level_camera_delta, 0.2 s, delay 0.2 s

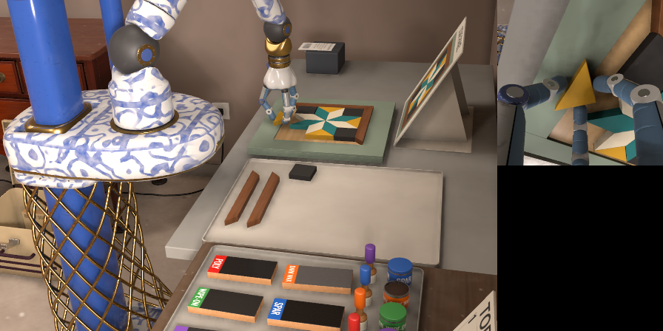R 44 754 1723, 0 100 0, 97 0 -26, 35, tips 0 -25 147, 22 13 146, -22 13 147. Base. Camera 1594, -3 46 88, 100 7 0

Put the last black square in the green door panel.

R479486506500500500501t500500500i500499500m500500500 B500500500
